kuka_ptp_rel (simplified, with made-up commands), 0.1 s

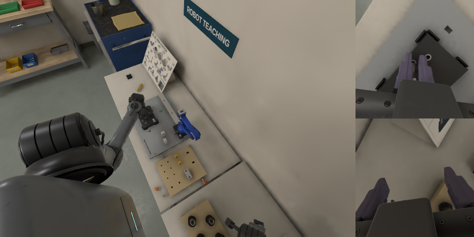R joints 13 40 -56 120 17 -103 90, 395 -228 974, 33 -38 -86, -77 -64 0, 94. L joints -9 9 48 83 10 -79 63, 194 647 817, -14 22 -97, 86 51 -1, 12. Torso joints 577. Base. Head 61 61. Camera 191 57 1692, 23 42 -88, 88 -48 0

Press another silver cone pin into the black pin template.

L: PTP_REL {A1 0.04, A2 0.00, A3 0.01, A4 -0.29, A5 -0.06, A6 0.27, A7 0.06}
L: GRIP(0.0)
